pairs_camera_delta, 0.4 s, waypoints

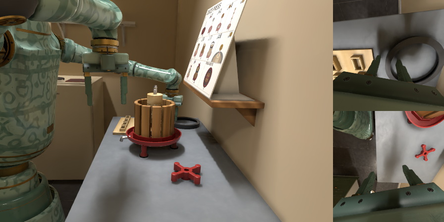R -156 -28 624, 1 99 13, 92 -6 39, 76. L 21 37 1234, -4 97 24, 97 9 -22, 43. Base. Camera 362, 4 -97 -24

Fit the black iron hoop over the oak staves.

R: position x=+0 y=+0 z=+0 | L: position x=+0 y=+9 z=+2 rotation rx=+0.0 ry=+0.1 rz=-0.1 | base forward=+0 left=+0 turn_left=+0.0
